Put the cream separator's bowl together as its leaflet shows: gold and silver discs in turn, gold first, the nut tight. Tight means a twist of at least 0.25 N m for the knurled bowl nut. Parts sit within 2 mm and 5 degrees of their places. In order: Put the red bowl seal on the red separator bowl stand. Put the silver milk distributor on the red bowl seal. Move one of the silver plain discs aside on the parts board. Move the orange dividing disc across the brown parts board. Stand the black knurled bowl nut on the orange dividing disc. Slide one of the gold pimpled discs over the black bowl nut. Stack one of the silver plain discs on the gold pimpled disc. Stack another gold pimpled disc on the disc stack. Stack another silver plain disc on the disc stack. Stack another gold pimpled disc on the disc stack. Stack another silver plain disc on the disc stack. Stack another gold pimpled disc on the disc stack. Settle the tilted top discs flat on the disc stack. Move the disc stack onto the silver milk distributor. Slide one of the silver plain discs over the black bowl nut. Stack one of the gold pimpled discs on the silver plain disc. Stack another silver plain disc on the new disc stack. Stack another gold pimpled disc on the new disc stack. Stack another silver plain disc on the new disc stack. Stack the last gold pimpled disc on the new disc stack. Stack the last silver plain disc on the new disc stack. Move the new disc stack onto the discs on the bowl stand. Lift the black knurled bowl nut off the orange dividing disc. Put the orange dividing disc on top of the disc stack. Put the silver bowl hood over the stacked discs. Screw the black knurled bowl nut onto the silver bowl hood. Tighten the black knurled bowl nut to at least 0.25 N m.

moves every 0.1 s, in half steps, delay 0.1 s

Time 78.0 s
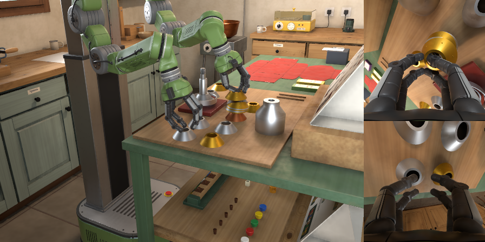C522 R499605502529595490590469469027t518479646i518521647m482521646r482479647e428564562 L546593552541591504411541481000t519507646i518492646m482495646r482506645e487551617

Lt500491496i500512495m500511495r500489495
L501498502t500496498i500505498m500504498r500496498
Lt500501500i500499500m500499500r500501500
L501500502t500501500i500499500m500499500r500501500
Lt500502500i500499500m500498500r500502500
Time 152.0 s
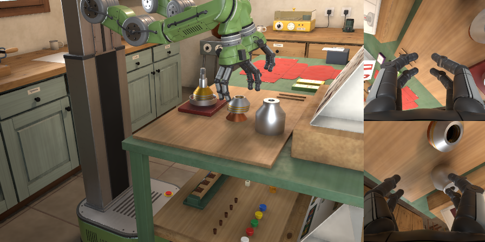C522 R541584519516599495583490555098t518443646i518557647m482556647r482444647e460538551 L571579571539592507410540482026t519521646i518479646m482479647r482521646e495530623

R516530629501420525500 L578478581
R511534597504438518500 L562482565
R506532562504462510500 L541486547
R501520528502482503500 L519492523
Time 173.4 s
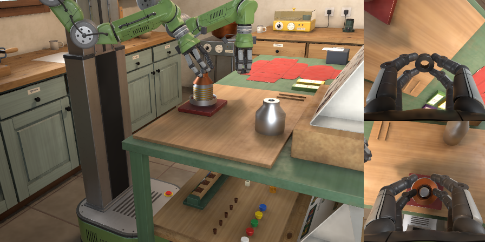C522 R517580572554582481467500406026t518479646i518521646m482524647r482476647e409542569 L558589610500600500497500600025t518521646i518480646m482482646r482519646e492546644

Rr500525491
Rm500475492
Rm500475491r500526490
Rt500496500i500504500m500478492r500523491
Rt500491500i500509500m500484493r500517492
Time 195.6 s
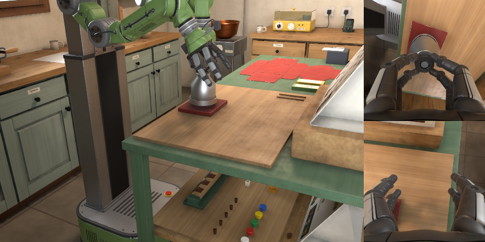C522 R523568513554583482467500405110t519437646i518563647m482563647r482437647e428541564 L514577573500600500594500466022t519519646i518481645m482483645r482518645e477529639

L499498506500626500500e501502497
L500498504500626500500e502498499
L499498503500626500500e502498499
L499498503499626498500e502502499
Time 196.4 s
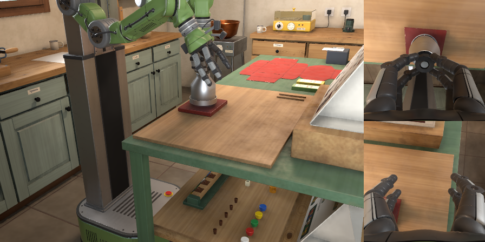C522 R523567513554582482467500405110t519437646i518563647m482563647r482437647e429541564 L514577573500600500446500416022t519519646i518481645m482483645r482518646e477529639

hold
L498498501500502500500t499496499i500508498m500505499r500493498
Lt499495498i500509497m500506498r500492497
Lt499494498i500510496m500508497r500491497
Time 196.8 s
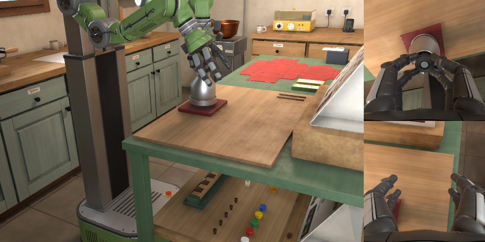C522 R523568513554582482467500405110t519437646i518563647m482563647r482437647e429541564 L514577573500600500428500430022t519519646i518481646m482482646r482518646e477529639

Lt500497499i500506498m500504499r500495499
Lt501500500i500501500m500501500r500499500
Lt500501500i500499500m500499500r500501500
Lt500502500i500498500m500499500r500502500
Lt500502500i500498500m500498500r500502500
Lt500502500r500502500
Lm500498500
L499498503t499500500
L499498503499474498500t500499500
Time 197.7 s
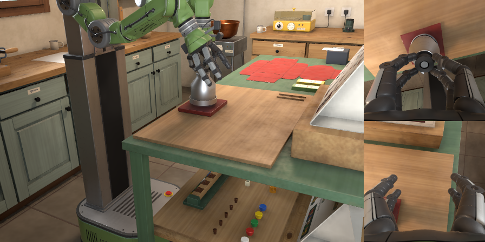C522 R523568513554582482467500405110t519437646i518563647m482563647r482437647e429541564 L514577573500600500428500430029t519523646i518478646m482479646r482522646e477529639

L498500501499426498500r500501500
L497500502500388500500t501500500i500499500m500498500
L497500502500376500500t500501500r500502500
L498500501500374500500i500499500
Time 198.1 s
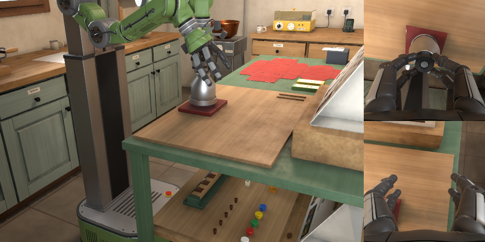C522 R523568513554582482467500405110t519437646i518563647m482563647r482437647e429541564 L514577573500600500476500403029t519522646i518478646m482478646r482522646e477531639

L498498501500374500500t499501500i500499500m500499500
L498498501500374500500i500498500m500499500
L498500501500374500500t499501500e504510495
L498500501500374500500t500501501r500501501
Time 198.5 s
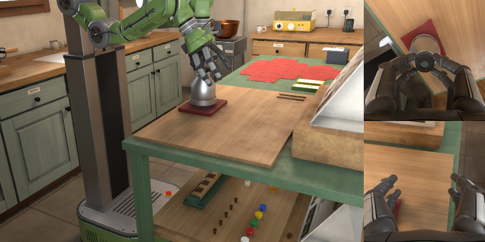C522 R523568513554582482467500405110t519437646i518563647m482563647r482437647e429541564 L514577573500600500561500421031t519524646i518476646m482476646r482524646e477536638

L499500503500374500500e503502498
Re500500500 L499500503500374500500m500499500e502496499
L498498501500374500500e502494499
L498498501500374500500e503500498
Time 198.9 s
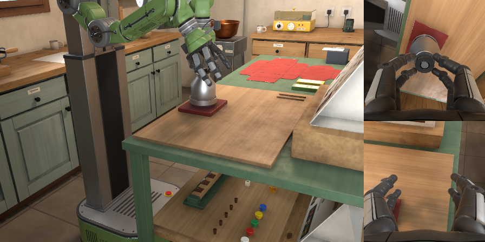C522 R523568513554582482467500405110t519437646i518563647m482563647r482437647e428541564 L514577573500600500600500498033t519524647i518475646m482476646r482525647e478537637

L498498501500374500500e503502498
L499498503498374501500e502502499
L499498503500374500500e502500499
L499500503500374500500e502498499
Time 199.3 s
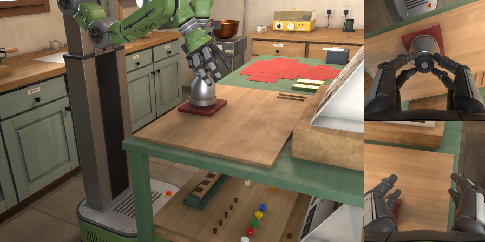C522 R523568513554582482467500405110t519437646i518563647m482563647r482437647e429542564 L514577573500600500564500577033t519524647i518475646m482475646r482525647e478537637

L498500501500374500500e502498499
L498500501500374500500e500502500
L498498501500374500500e500502500
L498498501499374498500e500500500
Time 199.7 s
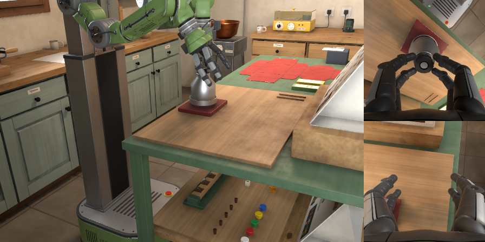C522 R523568513554582482467500405110t519437646i518563647m482563647r482437647e429541564 L514577573500600500480500598033t519524647i518475646m482475646r482525647e478537637

L499498503499374498500
L498500504500374500500
L499498503500374500500
L498500501500400500500
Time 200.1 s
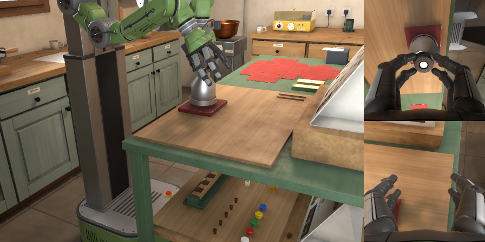C522 R523567513554582482467500405110t519437646i518563647m482563647r482437647e429541564 L514577573500600500411500546033t519524647i518475646m482475646r482525647e478539637

L498500501500448500500
hold
hold
Lt500496500i500502501m500502501r500496500
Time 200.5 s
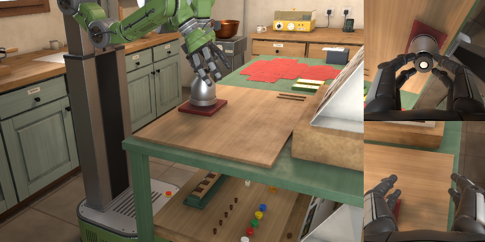C522 R523568513554582482467500405110t519437646i518563647m482563647r482437647e429541564 L514577573500600500401500513033t519524647i518475646m482475646r482525647e479541636

Lt500494500i500504501m500504501r500494500
Li500504500m500504500
Lt500499499i500502499m500502499r500498499
L498498501499508498500t500496498i500507498m500506498r500494498
L498498501500550500500t500493497i500511496m500510496r500490496
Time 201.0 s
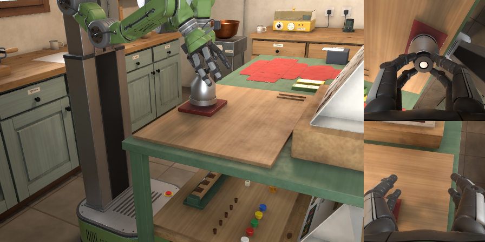C522 R523568513554582482467500405110t519437646i518563647m482563647r482437647e429541564 L514577573500600500401500513026t519520647i518478647m482478647r482520647e479541636

L499498503500596500500m500510497
L499498503500620500500t500494498i500510497m500510497r500490497
L498498501498626501500t500493498i500511497m500511497r500489497
L498498501500626500500t499492497i500513496m500512496r500488496
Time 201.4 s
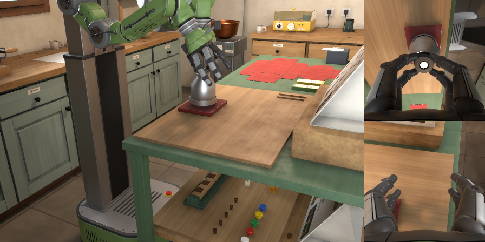C522 R523568513554582482467500405110t519437646i518563647m482563647r482437647e429541564 L514577573500600500423500563022t519518646i518480646m482481646r482518646e478539637

L498498501500626500500t499491497m500513496r500487495
L498498501500626500500i500513495
L497498502500628500500
L497498502500626500500t500492497
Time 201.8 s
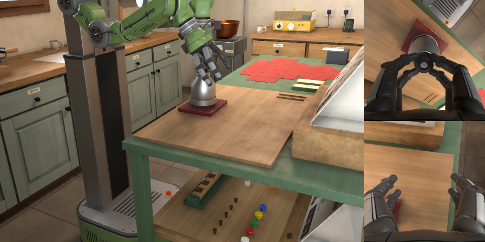C522 R523568513554582482467500405110t519437646i518563647m482563647r482437647e429541564 L514577573500600500501500600020t519517646i518481646m482481646r482517646e478535638

L497498502500626500500
L497498502500626500500
L497498502500626500500
L497498502500626500500e500490500
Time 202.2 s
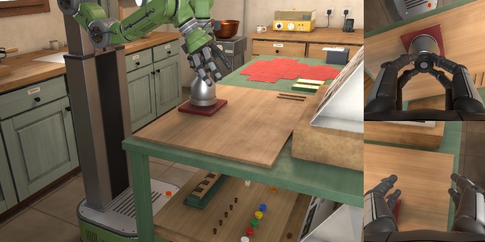C522 R523568513554583482467500405110t519437646i518563647m482563647r482437647e429541564 L514577573500600500579500561020t519517646i518481646m482481646r482517646e477531639

L497498502500626500500e502498499
L497498502500626500500e502500499
L497498502500626500500e502500499
L497498502500626500500e502500499
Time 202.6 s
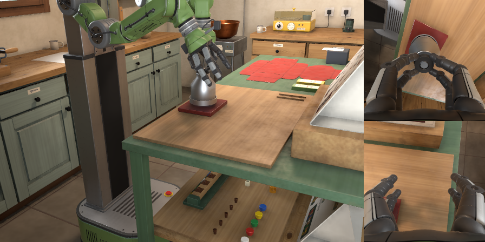C522 R523568513554582482467500405110t519437646i518563647m482563647r482437647e429542564 L514577573500600500597500477020t519517646i518481646m482482646r482518646e477530639

L498498504500626500500e502500499
L498498504500626500500e502500499
L498498504500628500500e502502499
L498498504500628500500
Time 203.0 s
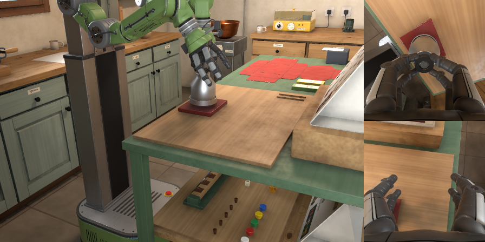C522 R523568513554582482467500405110t519437646i518563647m482563647r482437647e429542564 L514577573500600500543500410020t519517646i518481646m482482646r482518646e477530639

L498498504500626500500e500498500
Re498492501 L498498504500626500500e502504499
L498498504500618500500
L498498504500576500500
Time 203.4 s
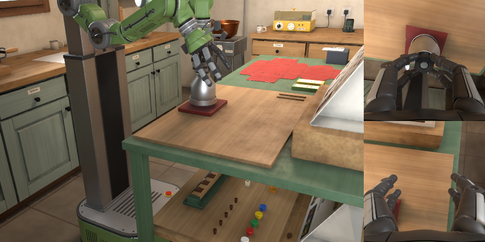C522 R523568513553583482467500405110t519437646i518563647m482563647r482437647e429542564 L514577573500600500455500411020t519517646i518481646m482482646r482518646e477530639

hold
L498498504500506500500
hold
hold
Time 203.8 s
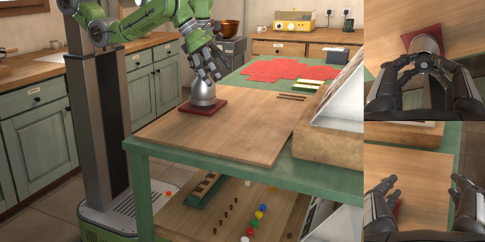C522 R523568513554583482467500405110t519437646i518563647m482563647r482437647e428541564 L514577573500600500428500431020t519517646i518481646m482482646r482517646e477529639

Lt499494498i500509497m500509497r500490496
Lt500498499i500503499m500503499r500497499
L498496504t500501500i500499500m500499500r500501500
Lt500501500i500499500m500499500r500501500
Lt500502500i500498500m500498500r500501500
L498498501t500502500i500498500m500498500r500502500
Lt500503500i500497500m500497500r500503500
hold
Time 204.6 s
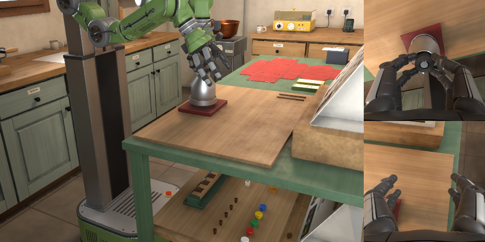C522 R523568513554582482467500405110t519437646i518563647m482563647r482437647e428541564 L514577573500600500428500431027t519521646i518478646m482479646r482520646e477528639

hold
Lt499501500m500499500r500502500
L499498503499492498500t499501500m500499500
L499500503499450498500t499502500m500498500r500502500
L499500503500404500500
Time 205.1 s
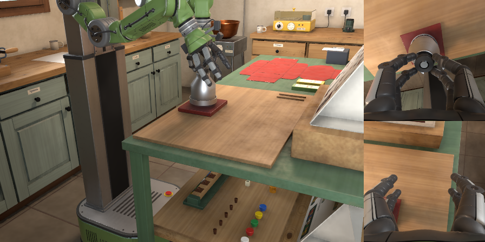C522 R523568513554582482467500405110t519437646i518563647m482563647r482437647e428541564 L514577573500600500429500429031t519523646i518476646m482477646r482523646e477529639

L499500503500378500500
L499498503500374500500
L498498501500374500500
L498498501500374500500
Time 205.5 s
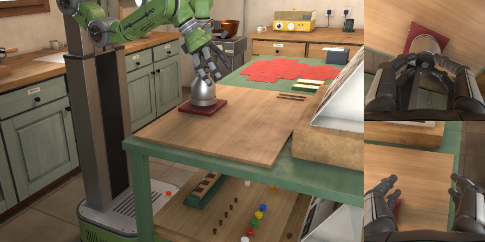C522 R523568513554582482467500405110t519437646i518563647m482563647r482437647e428541564 L514577573500600500498500400033t518525646i518476646m482475646r482525646e477533638

L498500501500374500500
L498500501500374500500e504512495
L498500501500374500500e502502496
L499500503500374500500e502498499
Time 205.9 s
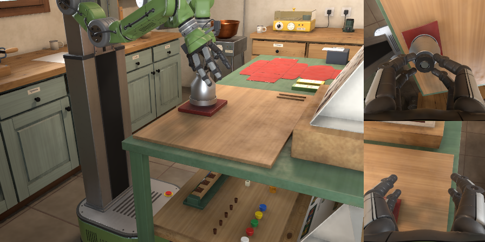C522 R523568513554582482467500405110t519437646i518563647m482563647r482437647e428541564 L514577573500600500577500436033t518525646i518476646m482475646r482525646e478537637

L499500503500374500500e502498499
L499498503500374500500e502498499
L498498501500374500500e502500499
L498498501500374500500e502502499
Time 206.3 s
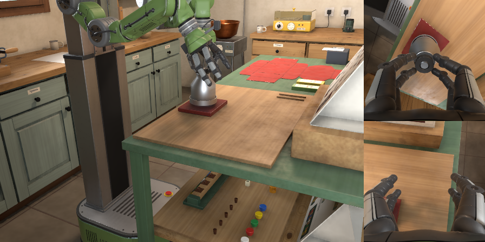C522 R523567513554582482467500405110t519437646i518563647m482563647r482437647e428541564 L514577573500600500598500520033t518525646i518476646m482475646r482525646e478537637

L498500501500374500500e502502499
L499500503500374500500e502500499
L499498503500374500500e500498500
L499498503500374500500e500500500
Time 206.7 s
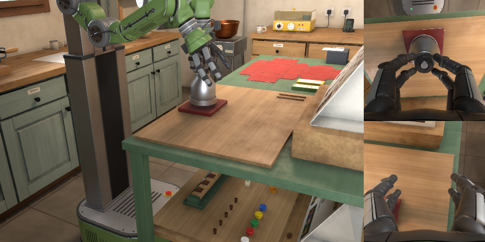C522 R523568513554582482467500405110t519437646i518563647m482563647r482437647e428541564 L514577573500600500546500589033t518525646i518476646m482475646r482525646e478537637

L498500501500374500500e500502500
L498500501498374501500e500502500
L498498501500374500500e498500501
L499498503500374500500
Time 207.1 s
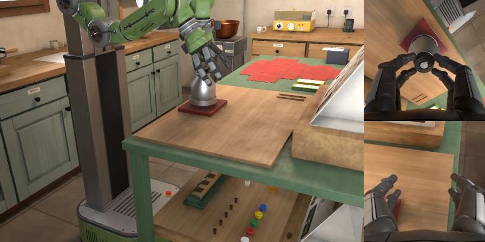C522 R523568513554582482467500405110t519437646i518563647m482563647r482437647e428541564 L514577573500600500459500591033t518525646i518476646m482475646r482525646e478537637

L498498501500374500500
L498498501499382498500
L498500501499424498500
L499500503500470500500
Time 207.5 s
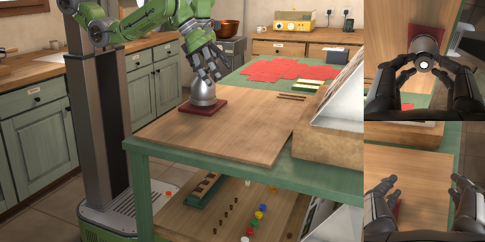C522 R523568513554582482467500405110t519437646i518563647m482563647r482437647e428541564 L514577573500600500404500527033t518525646i518476646m482475646r482525646e478540636

L499498503500494500500
hold
hold
Lt500498500i500501500m500502500r500498500
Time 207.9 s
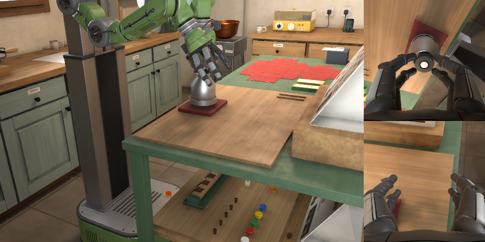C522 R523568513554582482467500405110t519437646i518563647m482563647r482437647e428541564 L514577573500600500401500513033t518525646i518476646m482475646r482525646e478541636

Lt500496500i500504500m500504500r500496500
hold
Lt500496500m500504500r500496500
Lt500499500i500501500m500501500r500499500
Lt500497499i500506498m500506498r500494498
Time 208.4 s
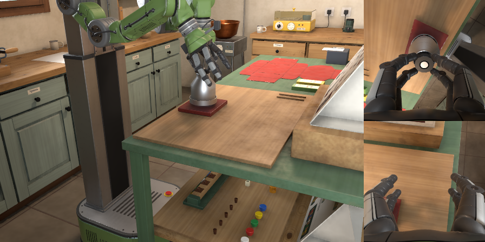C522 R523568513554582482467500405110t519437646i518563647m482563647r482437647e428541564 L514577573500600500401500513027t518521646i518478646m482479646r482520646e478541636

L498498501500508500500m500505498r500495498
L498498501500550500500t500497499i500507498
L498498501500596500500t500496499i500507498m500505499r500495499
Re502502499 L498498501500620500500t500495498i500508498m500506498r500493498e495474508
